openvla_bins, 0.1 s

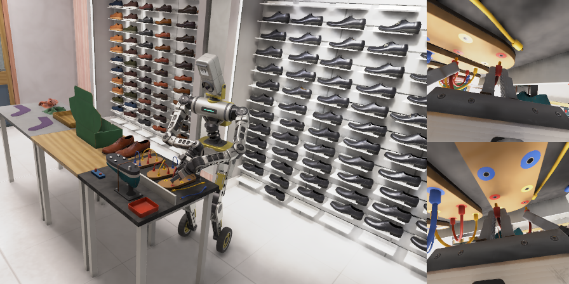R -228 185 1927, -62 76 -18, 61 33 -71, 11. L -235 221 1834, -73 50 47, -37 30 -88, 12. Base. Camera 944, 10 -93 -36

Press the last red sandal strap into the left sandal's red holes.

128 128 128 128 128 128 0 128 128 128 128 128 128 0 128 128 128
